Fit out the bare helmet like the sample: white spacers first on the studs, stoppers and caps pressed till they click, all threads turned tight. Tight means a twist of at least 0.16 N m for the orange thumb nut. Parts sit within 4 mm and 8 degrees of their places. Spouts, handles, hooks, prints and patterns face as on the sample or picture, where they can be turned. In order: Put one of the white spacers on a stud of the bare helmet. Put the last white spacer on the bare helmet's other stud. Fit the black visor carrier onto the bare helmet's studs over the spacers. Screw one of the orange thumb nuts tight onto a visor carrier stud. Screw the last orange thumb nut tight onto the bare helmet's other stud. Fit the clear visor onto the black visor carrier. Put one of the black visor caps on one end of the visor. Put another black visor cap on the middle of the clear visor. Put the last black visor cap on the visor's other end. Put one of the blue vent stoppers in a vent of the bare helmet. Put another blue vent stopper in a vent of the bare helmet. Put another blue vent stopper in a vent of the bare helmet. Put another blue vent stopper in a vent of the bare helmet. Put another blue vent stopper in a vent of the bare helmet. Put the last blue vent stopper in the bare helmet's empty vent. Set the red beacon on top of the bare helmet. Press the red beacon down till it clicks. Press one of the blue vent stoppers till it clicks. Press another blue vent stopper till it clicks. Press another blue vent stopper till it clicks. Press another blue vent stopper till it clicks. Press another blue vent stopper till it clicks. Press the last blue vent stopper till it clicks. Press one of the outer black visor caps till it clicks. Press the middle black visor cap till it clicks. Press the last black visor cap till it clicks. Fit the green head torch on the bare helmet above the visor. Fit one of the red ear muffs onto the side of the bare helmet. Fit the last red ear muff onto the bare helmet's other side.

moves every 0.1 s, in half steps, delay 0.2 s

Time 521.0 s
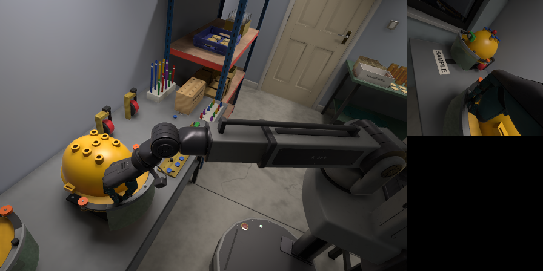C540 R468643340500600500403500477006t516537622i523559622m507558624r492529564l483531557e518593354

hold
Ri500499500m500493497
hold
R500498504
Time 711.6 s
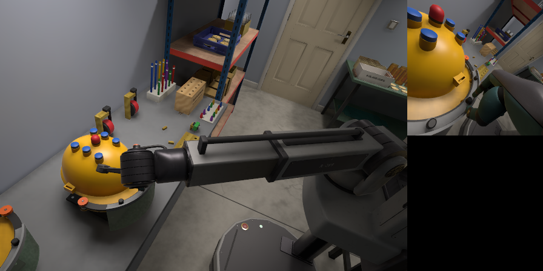C540 R482642354497600502508499600008t515528622i515566623m506536586r492531578l482532569e510593333

R501502495502478503500
R501502497502486503500
R500502500501492502500
hold
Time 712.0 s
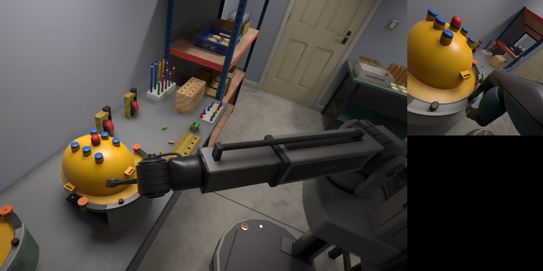C540 R483643352494600504488495599008t515528622i515566623m506536587r492531578l482533570e517594332

hold
hold
R499508503
R498516504
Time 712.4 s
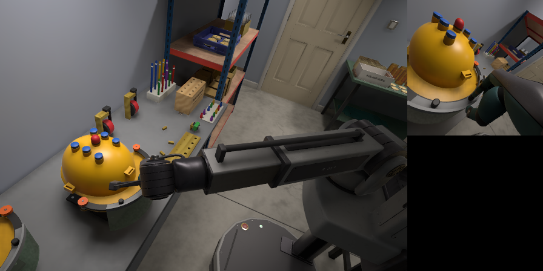C540 R483643352493600504486495599008t515528622i515566623m506536587r492531578l482533570e517595332

R498516504
R498520504
R498524504
R498526501
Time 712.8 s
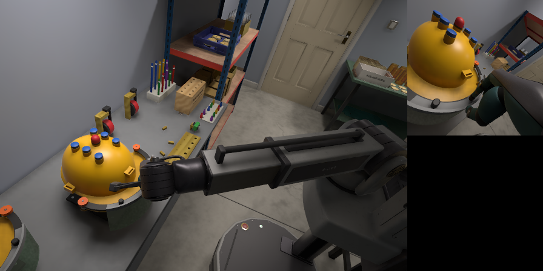C540 R482645353493600505486494599008t515528622i515566623m506536587r492531578l482533570e517596331

R498528501i500501500
hold
R497530502
hold
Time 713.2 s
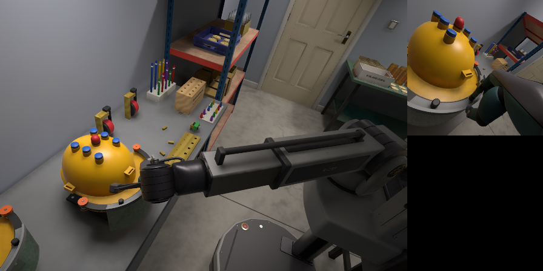C540 R482645353492599507486492599008t515528622i515566623m506536587r492531578l482533570e517597331

hold
Ri500502500
R498530501
hold
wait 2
